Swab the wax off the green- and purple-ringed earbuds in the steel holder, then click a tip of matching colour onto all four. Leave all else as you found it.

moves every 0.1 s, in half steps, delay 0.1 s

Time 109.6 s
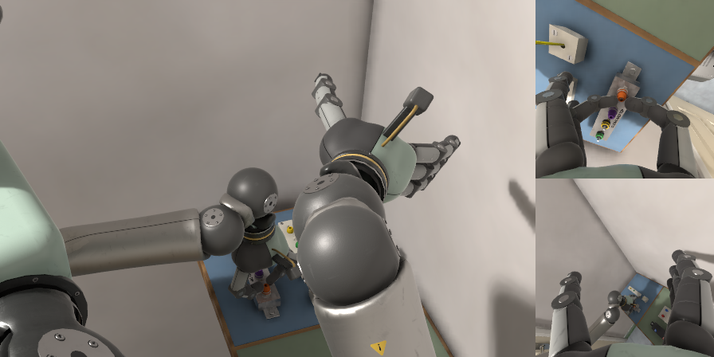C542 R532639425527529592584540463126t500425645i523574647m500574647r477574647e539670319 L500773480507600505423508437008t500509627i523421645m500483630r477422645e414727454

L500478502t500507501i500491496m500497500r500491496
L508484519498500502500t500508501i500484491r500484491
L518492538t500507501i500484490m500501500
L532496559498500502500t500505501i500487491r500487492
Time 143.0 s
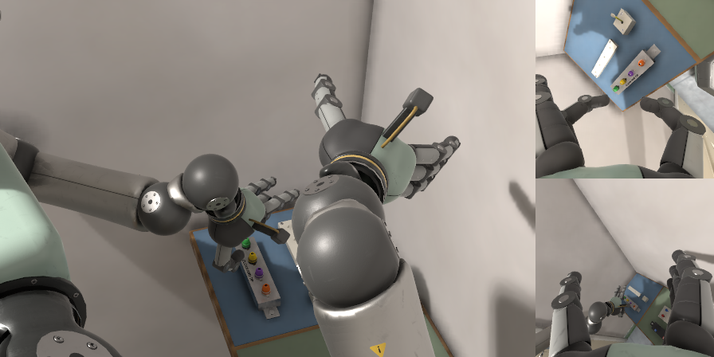C542 R532639425527529592584540463126t500425645i523574647m500574647r477574647e539670319 L496745482521590537447543427039t500530629i523398629m500472631r477398629e404714488

hold
hold
hold
hold
Le497508488
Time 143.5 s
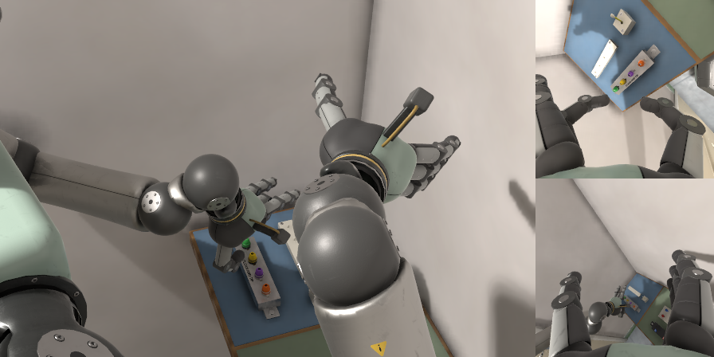C542 R532639425527529592584540463126t500425645i523574647m500574647r477574647e539670319 L496746481521590537447543427039t500530629i523398629m500472631r477398629e404714488

Le490518477
Le487522469
Le487522467
Le489520467
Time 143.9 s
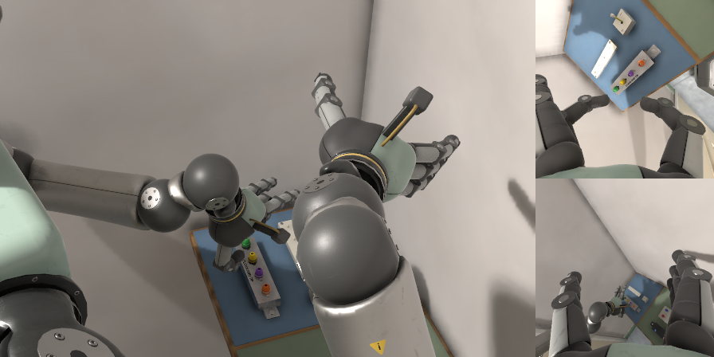C542 R532639426527529592584540463126t500425645i523574647m500574647r477574647e539670319 L495746481521590537447543427039t500530629i523398629m500472631r477398629e401718482

Le491518469
hold
hold
hold
